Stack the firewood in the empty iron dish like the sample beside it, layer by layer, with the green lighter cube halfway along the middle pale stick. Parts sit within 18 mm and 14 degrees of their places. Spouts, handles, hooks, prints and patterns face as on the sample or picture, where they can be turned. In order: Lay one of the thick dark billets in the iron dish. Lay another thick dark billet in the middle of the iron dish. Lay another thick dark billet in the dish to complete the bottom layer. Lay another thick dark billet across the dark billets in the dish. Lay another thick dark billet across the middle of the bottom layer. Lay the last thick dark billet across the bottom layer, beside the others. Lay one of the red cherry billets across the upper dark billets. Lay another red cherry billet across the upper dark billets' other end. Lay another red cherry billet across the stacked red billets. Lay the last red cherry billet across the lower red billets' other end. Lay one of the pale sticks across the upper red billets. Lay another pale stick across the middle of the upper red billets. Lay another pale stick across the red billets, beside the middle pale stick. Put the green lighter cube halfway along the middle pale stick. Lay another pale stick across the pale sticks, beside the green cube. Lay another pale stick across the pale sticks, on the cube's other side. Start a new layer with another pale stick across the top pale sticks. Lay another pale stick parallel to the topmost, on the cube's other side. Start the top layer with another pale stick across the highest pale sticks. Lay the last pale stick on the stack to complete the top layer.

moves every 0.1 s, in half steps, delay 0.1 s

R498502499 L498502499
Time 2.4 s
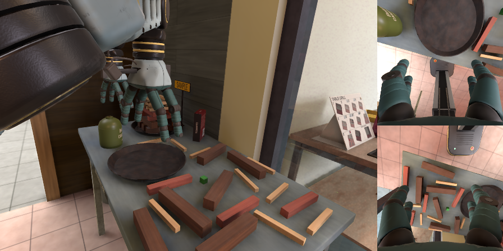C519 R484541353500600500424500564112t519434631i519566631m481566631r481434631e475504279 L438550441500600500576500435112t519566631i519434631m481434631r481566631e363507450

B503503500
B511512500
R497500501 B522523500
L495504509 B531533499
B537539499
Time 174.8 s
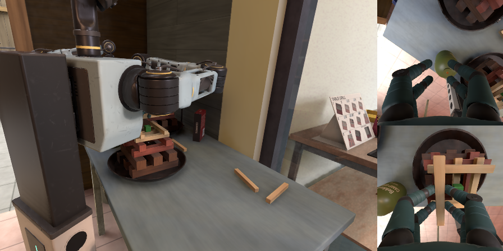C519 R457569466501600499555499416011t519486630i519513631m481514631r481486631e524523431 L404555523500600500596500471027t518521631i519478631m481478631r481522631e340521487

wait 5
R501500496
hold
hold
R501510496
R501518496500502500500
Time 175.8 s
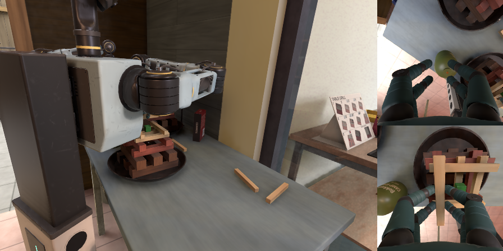C519 R456569466500600500555500416011t519486630i519513631m481514631r481486631e524524431 L404555523500600500596500471027t518521631i519478631m481478631r481522631e340521487

R501526496
R501526496
R501524496
R501520496
hold
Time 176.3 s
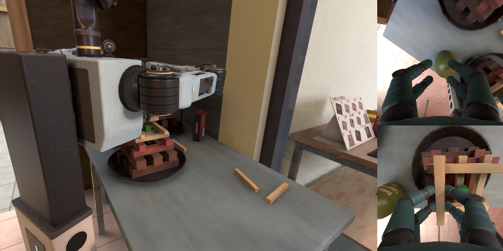C519 R457574465500600500554500416011t519486630i519513631m481514631r481486631e524526431 L404555523500600500596500471027t518521631i519478631m481478631r481522631e340521487

hold
hold
hold
R501502498t500515494i500474485m500473485r500526486 L512506495500496500500
R501504498t500505498i500490496m500490496r500509496 L528512492500492500500
Rt500499500i500501500m500501500r500499500 L556526488500486500500
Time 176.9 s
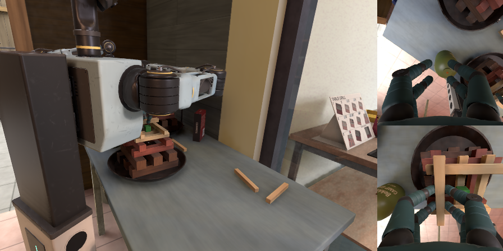C519 R457575465500600500554500416012t519486630i519513631m481514631r481486631e525526431 L405556523500600500596500472027t518521631i519478631m481478631r481522631e341521487

Rt500497500i500503500m500503500r500497500 L581538481500478500500
Rt500496500i500505500m500505500r500496500 L603548478500472500500
R501500498t500494500i500507500m500507500r500494500 L617554476500468500500
R499488497 L623558474501466498500
R501472496t500498501m500503500 L625560474501466498500e592492548
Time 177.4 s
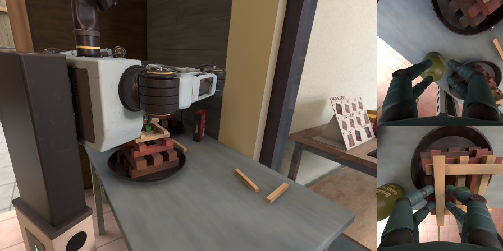C519 R457575466500600500554500416025t519479630i519520631m481520631r481480631e524526431 L423564520499600499599501488027t518521631i519478631m481478631r481522631e354519496

R511454493i500501500 L626560472501466498500e598494543
R525442487 L625562474501464498500e608494538
R554446475500498500500 L626564472501464498500e609506532
R585458464500496500500 L626564472501464498500e614512525
R609476452 L626564472501466498500e618518518
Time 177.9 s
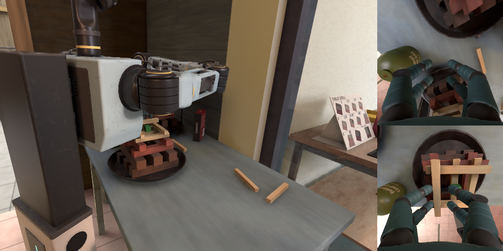C519 R462566463500600500555500416028t519478631i519522631m481522631r481478631e530522427 L448576515499600499599501513027t518521631i519478631m481478631r481522631e376519504

R624492446500496500500 L625566474503466499500e623520509
R629506442498494499500 L623568474503466499500
R631516443 L623568476503466497500
R631524443499494497500 L621572475501466496500
R629528442 L617574476501468498500
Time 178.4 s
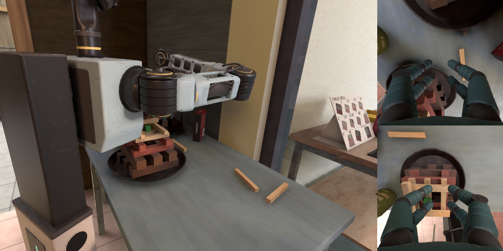C519 R487565453499600500557501418028t519478631i519522631m481522631r481478631e548525405 L473589510499600499593501536027t518521631i519478631m481478631r481522631e401524504

R629532442499494497500 L608578477501470498500
R629534442 L596576482503474499500
R629536444498494499500e524510363 L569566486503480497500
R626538445e513506364 L543552490
R624540445501496498500 L520532496
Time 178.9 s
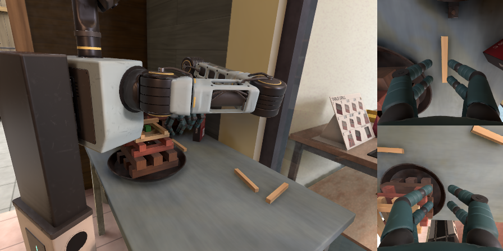C519 R513571442499600500560500420028t519478631i519522631m481522631r481478631e556529377 L493604506499600499585501552027t518521631i519478631m481478631r481522631e420533497

R624542445501496498500 L507516498501498498500
R624544445499496497500
R624546446499496497500
R624548446499494497500 L498502499
R624550446
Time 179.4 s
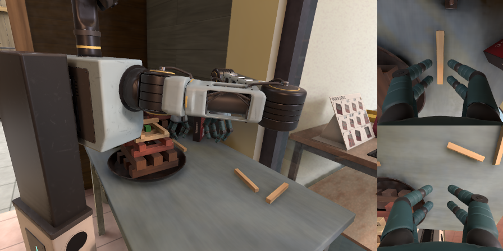C519 R539579431499600500563500422028t519478631i519522631m481522631r481478631e553529355 L495607506500600500584500554027t518521631i519478631m481478631r481522631e421534496

R624550446501496498500
R622552446501496498500
R621554448501496498500
R621556448501496498500
R619560449499496497500
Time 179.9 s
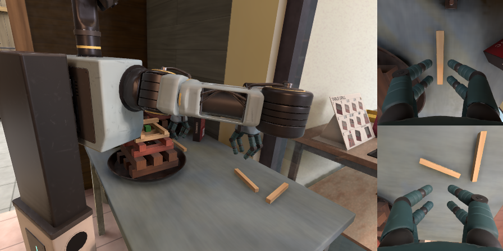C519 R564590420499600500565501424028t519478631i519522631m481522631r481478631e549529345 L495607506500600500584500554027t518521631i519478631m481478631r481522631e421534496

R616564450499496497500
R609566454501496498500
R599566460501496496500
R573558468
R546546479
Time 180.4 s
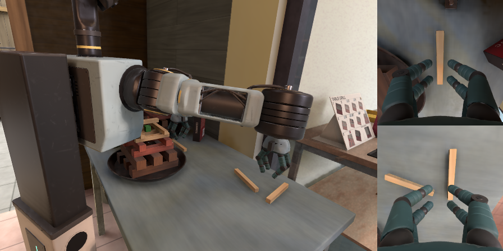C519 R586602411499600500567501426028t519478631i519522631m481522631r481478631e550530346 L495607506500600500584500554027t518521631i519478631m481478631r481522631e421534496

R522530490
hold
hold
hold
hold
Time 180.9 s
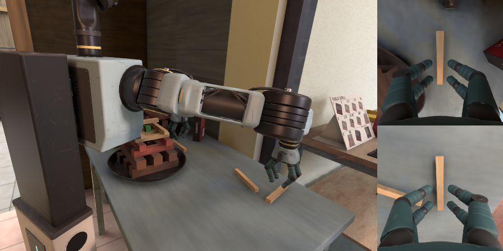C519 R591607409500600500567500426028t519478631i519522631m481522631r481478631e550531347 L495607506500600500584500554027t518521631i519478631m481478631r481522631e421534496

hold
hold
R496500501 L496500501
hold
R496500501 L495502503
L496502501
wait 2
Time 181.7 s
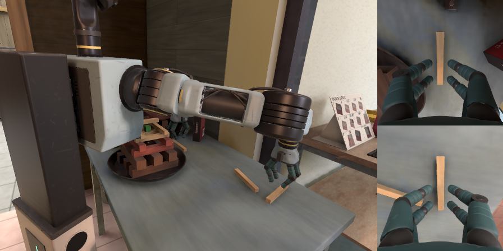C519 R591607409500600500567500426028t519478631i519522631m481522631r481478631e550531347 L494607506500600500584500554027t518521631i519478631m481478631r481522631e421534496

hold
R498512499500498500500
R498526499
R499546497
R499558497
R501556498
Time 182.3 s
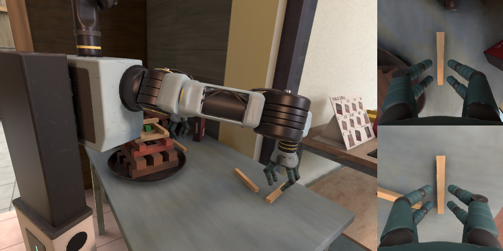C519 R591613409500600500568500427028t519478631i519522631m481522631r481478631e551533349 L494607506500600500584500554027t518521631i519478631m481478631r481522631e421534496

R498544499
hold
R496512499
hold
hold
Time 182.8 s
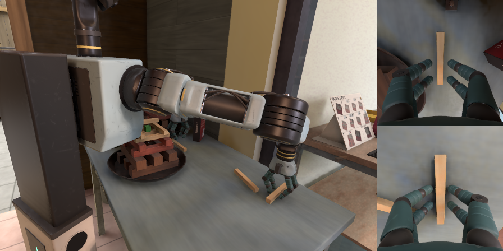C519 R591619409500600500568500427028t519478631i519522631m481522631r481478631e551534350 L494607506500600500584500554027t518521631i519478631m481478631r481522631e421534496

hold
R498502499t500505500i500495500m500495500r500505500
hold
Rt500505500i500495500m500495500r500505500
Rt500505500i500495500m500495500r500505500
Rt500505500i500495500m500495500r500505500
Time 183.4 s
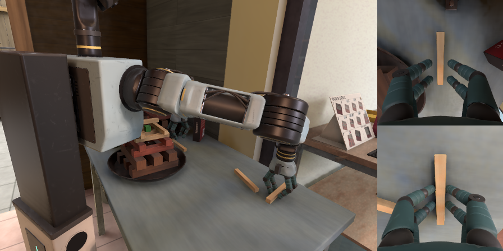C519 R591619409500600500568500427016t519484631i519517631m481517631r481483631e551534350 L494607506500600500584500554027t518521631i519478631m481478631r481522631e421534496

Rt500501500i500499500m500495500r500505500
Rt500505498i500492497m500492497r500507497
R498500499t500514493i500478490m500479490r500520490
R498486499t500522488i500467481m500468481r500531481
R496470501t500523487i500465478m500466478r500534479
R482450505t500522489r500533480
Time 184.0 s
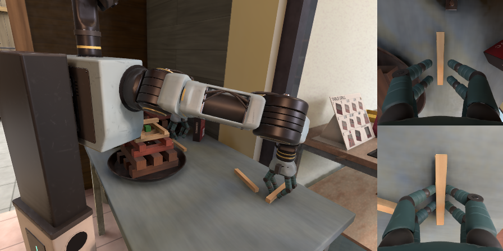C519 R591618409500600500568500427011t519487630i519515631m481514631r481487630e551534350 L495607506500600500584500554027t518521631i519478631m481478631r481522631e421534496

R461438511500502500500r500532480
R431428518
R406426525500504500500
R388428530499504502500
R379432533499504502500
